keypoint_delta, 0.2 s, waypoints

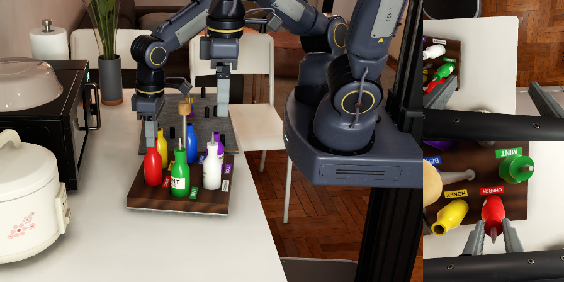R -136 577 1176, 0 100 0, -10 0 -99, 26. L 30 364 925, 0 100 0, -3 0 -100, 110. Base. Camera 1474, 1 44 90, 100 -2 0

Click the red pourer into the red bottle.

R499500499503500516501501488 L500500500500500500500501500 B500500500
